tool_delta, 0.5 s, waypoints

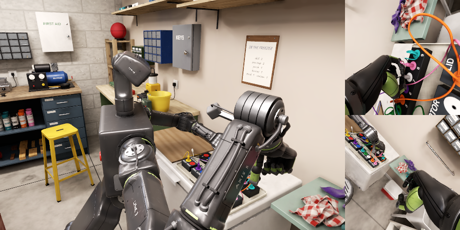R 207 318 433, 0 100 0, 71 0 70, 12, tips 18 28 107, 17 66 108, 6 44 74, -10 40 66, -21 39 60. L 315 619 889, 4 93 35, -100 2 5, 0, tips 16 -36 104, 23 -52 106, 7 -44 69, -10 -40 61, -21 -40 55. Base. Camera 686, 0 34 94, 100 0 0

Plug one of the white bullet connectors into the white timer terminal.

R500501500t500499500i500500500m500500500r500500499l500500500 L506505521496502502500t503489497i497509498m500500498r499498497l500499499 B500500500
